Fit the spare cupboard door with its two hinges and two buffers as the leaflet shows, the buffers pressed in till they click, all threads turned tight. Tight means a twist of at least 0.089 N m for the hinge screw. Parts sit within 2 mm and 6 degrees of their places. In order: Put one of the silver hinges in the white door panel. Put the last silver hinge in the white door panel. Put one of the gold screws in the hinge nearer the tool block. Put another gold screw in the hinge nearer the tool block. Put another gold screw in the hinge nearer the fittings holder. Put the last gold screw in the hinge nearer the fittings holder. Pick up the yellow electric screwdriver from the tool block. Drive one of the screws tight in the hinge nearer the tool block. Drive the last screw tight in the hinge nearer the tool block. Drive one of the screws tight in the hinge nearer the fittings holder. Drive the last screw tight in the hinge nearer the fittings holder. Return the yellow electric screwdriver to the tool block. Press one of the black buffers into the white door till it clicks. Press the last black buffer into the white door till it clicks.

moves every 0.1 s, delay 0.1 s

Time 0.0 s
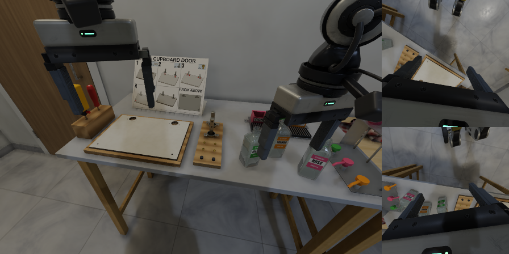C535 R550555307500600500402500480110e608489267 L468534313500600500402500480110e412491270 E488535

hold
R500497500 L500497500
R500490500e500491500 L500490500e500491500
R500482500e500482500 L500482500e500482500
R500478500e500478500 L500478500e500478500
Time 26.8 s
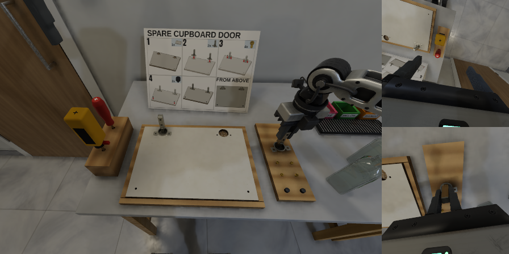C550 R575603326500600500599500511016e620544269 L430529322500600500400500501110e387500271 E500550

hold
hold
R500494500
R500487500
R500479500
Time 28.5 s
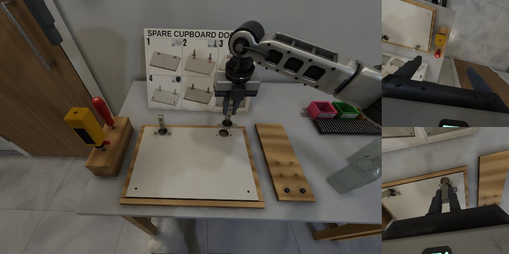C550 R530591341501600500600499498016e588544299 L430529322500600500400500501110e387500271 E500550

R498506501
R500503500
hold
hold
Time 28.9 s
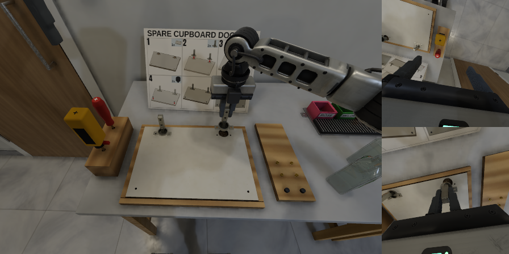C550 R530593342500600500600500498016e587545299 L430529322500600500400500501110e387500271 E500550

hold
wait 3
R503507500
R505514500499500500500
R504515500
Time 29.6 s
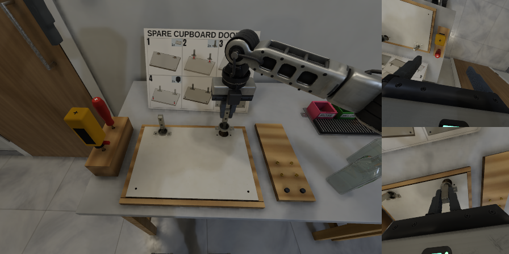C550 R531596342500600500600500498016e588546298 L430529322500600500400500501110e387500271 E500550

R502513500
R500510500
R500508500
R500507500
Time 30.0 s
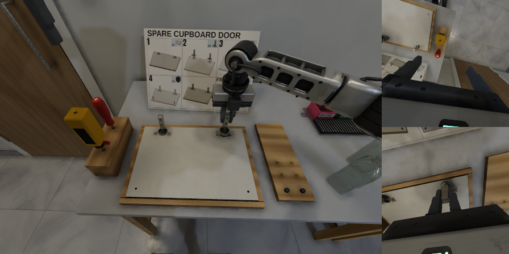C550 R531601342500600500600500498016e588548297 L430529322500600500400500501110e387500271 E500550

R500507500
R500506500
R500504500
R500502500
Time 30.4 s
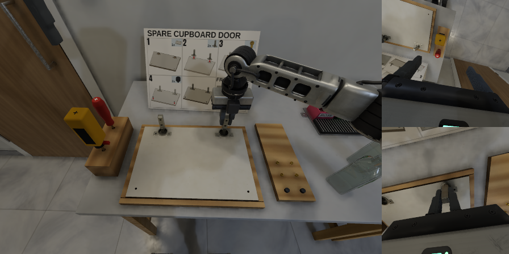C550 R531603342500600500600500498016e588549297 L430529322500600500400500501110e387500271 E500550

hold
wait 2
R500500500500500500518
hold
hold
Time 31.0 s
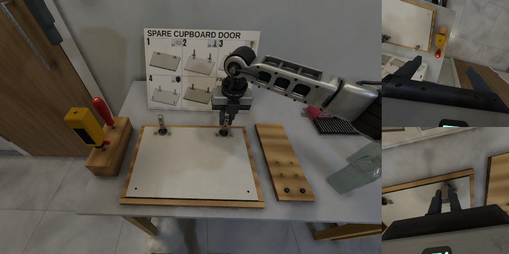C550 R531603342500600500600500498034e588549297 L430529322500600500400500501110e387500271 E500550

hold
R500498500
R500490500
R500480500
R500472500
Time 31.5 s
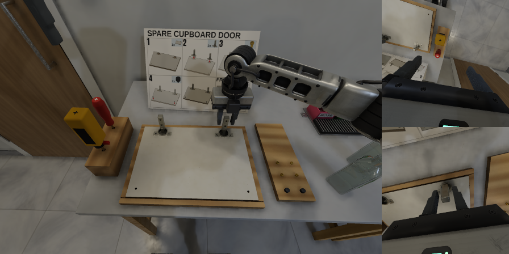C550 R531600342500600500600500498034e588547297 L430529322500600500400500501110e387500271 E500550

R502471498500499500497
R509480492500489500500
R517492486500477500500
R525503481500469500500
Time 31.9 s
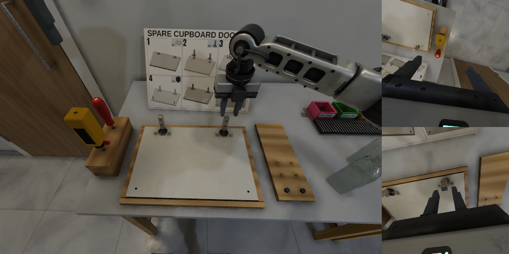C550 R534591339500600500600500509031e593543296 L430529322500600500400500501110e387500271 E500550

R528511477500464500496
R529514476499462500500
R530514476499461500500
R530514476500461500500
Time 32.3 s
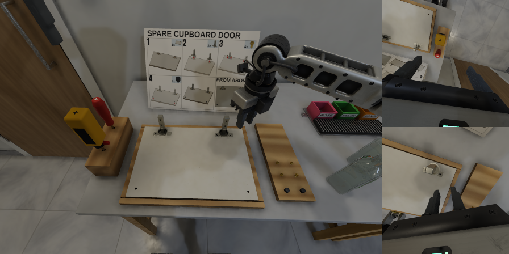C550 R546595329500600500580500559027e606544286 L430529322500600500400500501110e387500271 E500550

R529514476500462500496
R529514476500462500500
R529514476500461500497
R530513476500462500500
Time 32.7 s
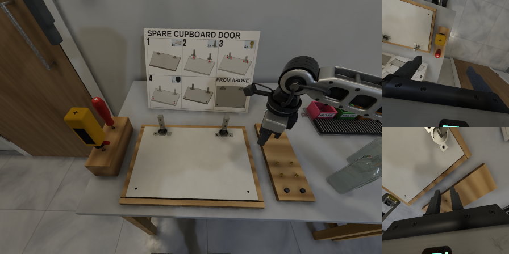C550 R559601319500600500535500594020e617543273 L430529322500600500400500501110e387500271 E500550

R528513477500464500500
R519515484499475500500
R509517492499487500500
R503511498500495500500
